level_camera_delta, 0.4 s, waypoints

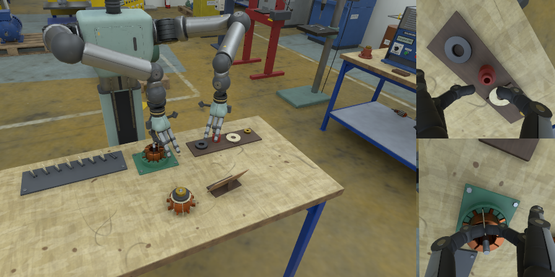R -168 702 938, 3 100 -5, 74 -6 -67, 0, tips 0 -10 129, 23 86 142, 0 5 130, -23 81 144. L 79 695 1067, 0 100 -1, 34 1 94, 34, tips 0 27 129, 23 -103 129, 0 -25 131, -23 -103 129. Base. Camera 771, 3 57 82, 100 -5 0

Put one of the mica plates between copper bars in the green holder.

R500502501501500501500t500503498i500502499m500494496r500498501 L500500500500500500499t500500499i500500500m500500500r500500500 B500500500
